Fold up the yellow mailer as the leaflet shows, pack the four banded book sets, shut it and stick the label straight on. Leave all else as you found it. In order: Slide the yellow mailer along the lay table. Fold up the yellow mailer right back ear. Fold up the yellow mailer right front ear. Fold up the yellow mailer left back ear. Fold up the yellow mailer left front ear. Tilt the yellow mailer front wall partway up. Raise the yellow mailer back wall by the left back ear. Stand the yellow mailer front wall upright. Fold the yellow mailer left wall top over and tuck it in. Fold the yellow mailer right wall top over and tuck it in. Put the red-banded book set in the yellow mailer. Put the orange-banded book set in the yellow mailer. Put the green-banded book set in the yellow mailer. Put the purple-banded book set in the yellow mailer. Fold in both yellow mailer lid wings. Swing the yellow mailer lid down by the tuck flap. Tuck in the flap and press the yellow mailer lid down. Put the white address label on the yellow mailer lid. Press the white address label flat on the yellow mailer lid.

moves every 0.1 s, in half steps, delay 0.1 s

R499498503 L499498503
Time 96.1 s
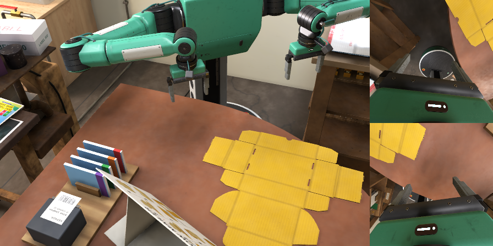C542 R495710514500600500404500473110e403668526 L596709535500600501403500474110e673665586

R499496503 L499496503
R501488502e502490499 L498488501e499492498
R501478502e502480499 L500478500e499480498
R499468503e503472498 L501468502e499472498
R499460503e502466499 L499460503e501466497
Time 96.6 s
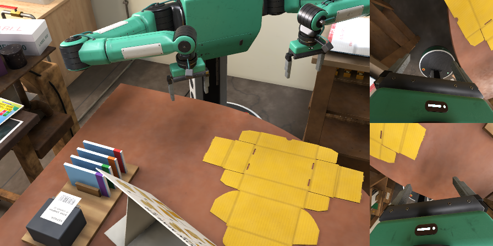C542 R495707513501600500404500473110e403666527 L596706535500600501403500474110e673663586

R499452503e503460498 L499452503e499460498
R501454502e503460498 L499454503e499460498
R501460502e503464498 L499460503e499464498
R498464501e502468499 L501466502e499468498
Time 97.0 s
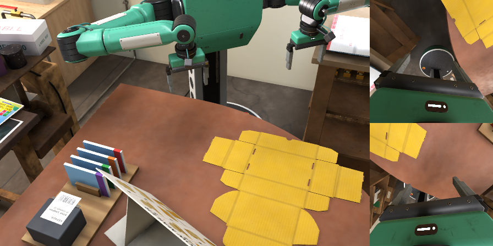C542 R495698514501600500404500473110e403658526 L596697535500600501403500474110e673655586

R498466501e502468499 L501466502e499468498
R499466503e502468499 L499464503e501468497
R499464503e503464498 L499464503e501466497
R501456502e502458499 L499458503e499460498
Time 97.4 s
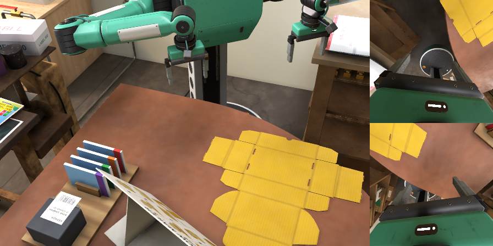C542 R495691514501600500404500473110e403650527 L596689535500600501403500474110e673647586

R501462502e502464499 L499464503e499464498
R499466503e502468499 L499464503e499468498
R499468503e502470499 L500466500e501470497
R499464503e502468499 L500464500e501468497
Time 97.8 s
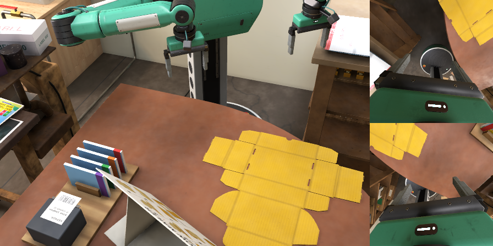C542 R495683514500600500404500473110e403642527 L596682535500600501403500474110e673639586

R499462503e503464498 L499464503e499466498
R499464503e502466499 L499466503e499466498
R501464502e503468498 L499464503e499468498
R501466502e503470498 L499466503e499470498
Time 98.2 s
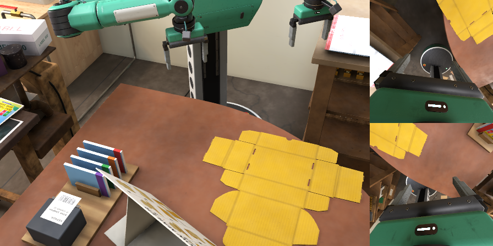C542 R495675514500600500404500473110e403635527 L596674535500600501403500474110e673632586

R499468503e501472497 L501468502e501472497
R499466503e501466497 L501466502e501466497
R499456503e502458499 L499456503e499458498
R499458503e502460499 L499458503e499462498
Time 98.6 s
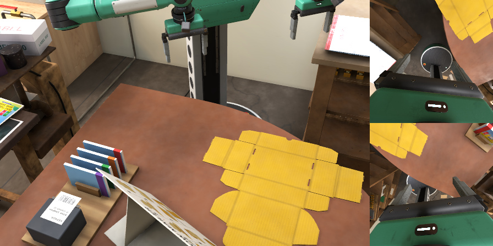C542 R495668513501600500404500473110e403628526 L596667535500600501403500474110e673625586

R499464503e502466499 L499462503e499466498
R500466500e503468498 L499466503e499468498
R501468502e503470498 L499468503e501470497
R499464503e502466496 L499464503e501466497
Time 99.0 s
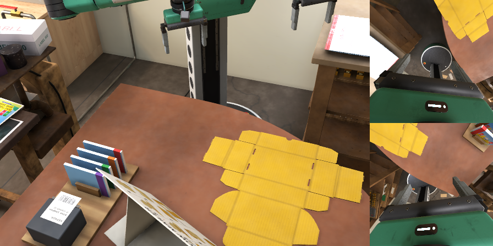C542 R495660513500600500404500473110e403620527 L596659535500600501403500474110e673617586

R499464503e502462499 L499464503e501462497
R499470503e502464499 L499470503e502466499
R499480503e502476499 L499480503e498476497
hold
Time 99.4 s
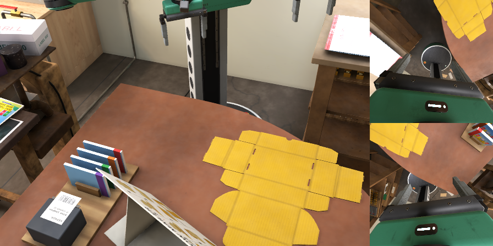C542 R495653514500600500404500473110e403612526 L596652535500600501403500474110e673609586

hold
R501496502
hold
hold
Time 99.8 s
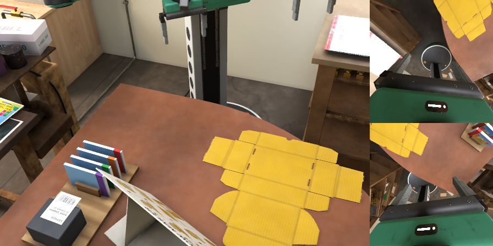C542 R495652513500600500404500473110e403611527 L596651535500600501403500474110e673608586

hold
B502501494
R499498503 B506504482
B511507467
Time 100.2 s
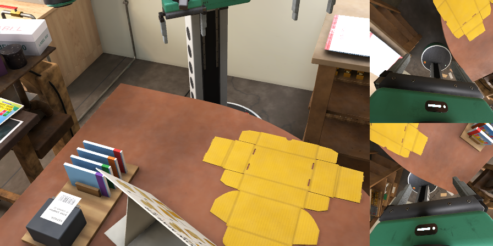C542 R494652514500600500403500475110e403610527 L595651534500600500403500475110e673608585

B515510454
L502500499 B518512443
B521514435
B523515429
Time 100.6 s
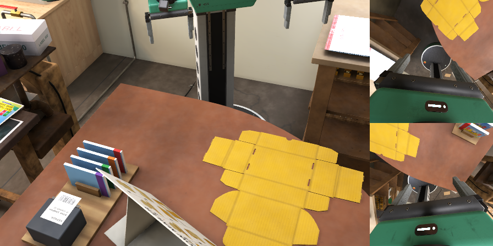C542 R482652513500600500401500489110e395611538 L586651519500600501401500490110e670608561

B524515427
B524514427
B524514429
B522513434
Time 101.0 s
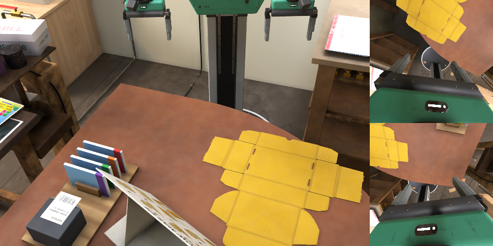C542 R463652517500600500401500514110e384610565 L565651497500600501401500514110e655608513

B519512442
B515510453
B510507467
B506504481
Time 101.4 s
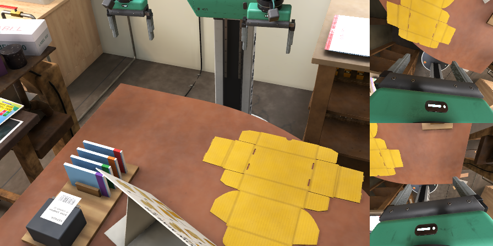C542 R453652521500600500404500527110e381610578 L551651487500600501404500527110e644608493

hold
hold
hold
hold
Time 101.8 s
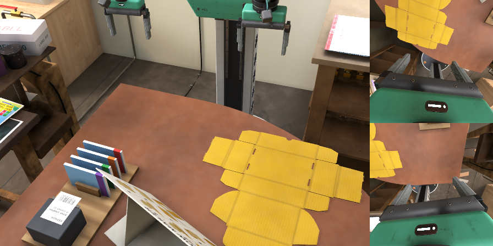C542 R451652522500600499404500529110e381610582 L549651486500600501404500529110e641608488

hold
hold
R506500501501502497500
R513504501501504494500
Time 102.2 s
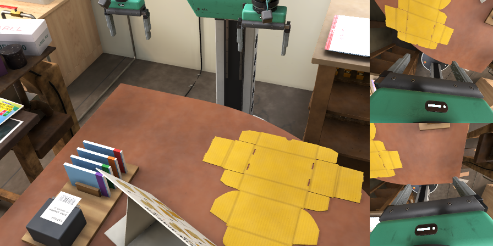C542 R452652522500600500404501529110e381610582 L549651486500600501404500529110e641608488

R522508500500506490500
R530510498501510484500
R541514496502514479500
R551516496505520475500e500510493
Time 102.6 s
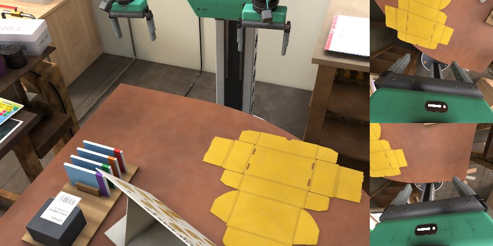C542 R457654521510600500407509535110e381612581 L549651486500600501404500529110e641608488

R560516495507524468500e502512492
R568516492509528464500e502520489
R574514491512532460500e502526489
R579510487517536457500e504528485
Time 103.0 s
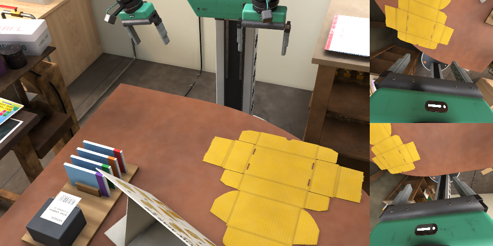C542 R470658519533594502419527553110e381615579 L549651486500600501404500529110e641608488

R582504485521542454500e504532485
R584498481526546450500e504532488 Le500496500
R584494474531550447500e504534488
R578488466537556445500e503542491
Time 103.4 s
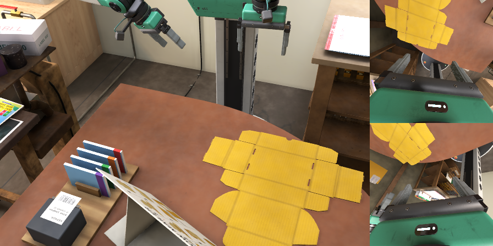C542 R488659515565576502453538579110e382621576 L549651486500600501404500529110e641607488

R570484457544560443500e504544492
R560484446550560442500e508544490 Le496508498
R547486438554562441500
R532490427560566439500
